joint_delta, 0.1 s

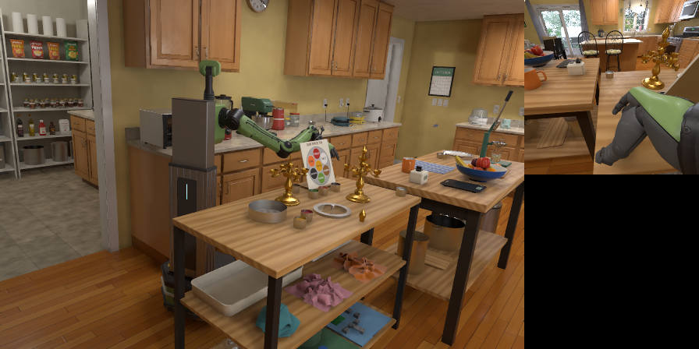R joints 29 53 76 -97 117, 485 -677 131, 43 -36 -83, -63 -77 0, 51, tips 15 2 125, 15 92 125, 6 43 74, -10 40 66. Torso joints 681. Base. Camera -1910 -1214 640, 89 38 -26, 41 -91 5

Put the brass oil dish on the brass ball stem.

R460478504461544501t500500499i500500500m500500500r500500500
